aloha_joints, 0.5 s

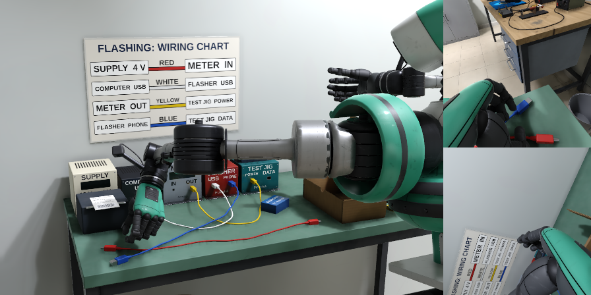R joints 117 47 -86 138 -153 74 17, 503 5 377, 61 79 11, 75 -53 -39, 96, tips 15 -12 123, 21 106 124, 4 106 125, -13 107 122, -28 104 102. L joints 101 67 -106 74 -107 113 11, 427 587 37, 2 47 -88, 100 -4 0, 15, tips 17 -25 106, 17 -67 108, 6 -44 74, -10 -40 66, -22 -39 59. Torso joints 173. Base. Camera -652 767 527, 90 -35 -25, -36 -93 0
[1.769, 1.177, -1.849, 1.286, -1.875, 1.979, 0.198, 0.16, 0.017, -0.025, 0.106, 0.017, -0.067, 0.108, 0.006, -0.044, 0.074, -0.010, -0.040, 0.066, -0.022, -0.039, 0.059, 2.039, 0.826, -1.494, 2.416, -2.668, 1.297, 0.302, 1.00, 0.015, -0.012, 0.123, 0.021, 0.106, 0.124, 0.004, 0.106, 0.125, -0.013, 0.107, 0.122, -0.028, 0.104, 0.102, 0.173, 0.000, 0.000, 0.000]

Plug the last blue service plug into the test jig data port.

[1.788, 1.135, -1.919, 1.109, -1.656, 2.015, 0.395, 0.13, 0.017, -0.027, 0.106, 0.018, -0.067, 0.107, 0.006, -0.044, 0.075, -0.010, -0.040, 0.067, -0.021, -0.039, 0.059, 2.035, 0.825, -1.498, 2.416, -2.674, 1.295, 0.304, 1.00, 0.015, -0.012, 0.123, 0.021, 0.106, 0.124, 0.004, 0.106, 0.125, -0.013, 0.107, 0.122, -0.028, 0.104, 0.102, 0.174, 0.000, 0.000, 0.000]
